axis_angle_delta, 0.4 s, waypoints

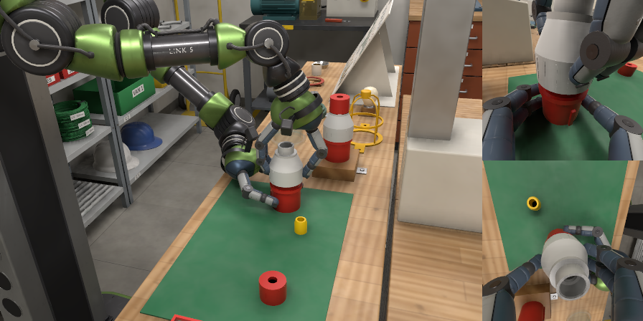R 569 44 85, -14 -2 -99, -98 -16 14, 55, tips 0 -35 145, 12 37 146, -12 36 146. L 561 44 24, 88 -40 -26, -42 -91 0, 49, tips 0 32 145, 12 -33 146, -12 -34 146. Camera 789 -666 492, -36 81 -46, 92 38 -5

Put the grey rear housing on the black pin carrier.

right position: -0.1 -0.2 -0.1; rotation: 0.00 0.00 -1.00 58.1; gripper: 4.0; thumb: 0.0 2.3 -0.7; index: 0.0 -2.0 -0.4; middle: 0.0 -2.0 -0.4
left position: 0.0 0.0 0.0; rotation: -0.01 0.02 1.00 3.5; gripper: 3.4; thumb: 0.0 -2.3 -0.7; index: 0.0 2.0 -0.4; middle: 0.0 2.0 -0.4
